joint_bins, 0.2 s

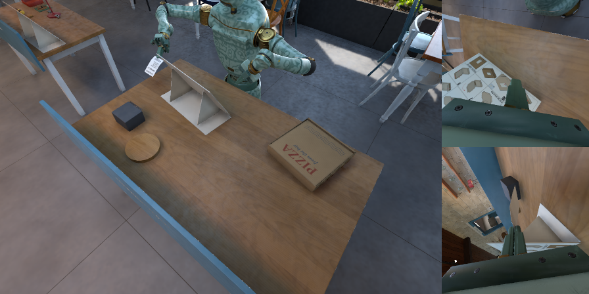R joints 111 69 -91 126 51 -35 -17, 621 -188 167, 79 52 -31, -35 -2 -93, 0. L joints 88 80 -49 116 149 -99 71, 480 295 147, 14 -56 -81, 0 82 -57, 0. Torso joints 147. Base. Camera 1324 876 924, -46 -38 -80, -64 76 0

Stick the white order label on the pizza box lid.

128 128 128 128 128 128 128 1 128 128 128 128 128 128 128 0 128 92 136 128
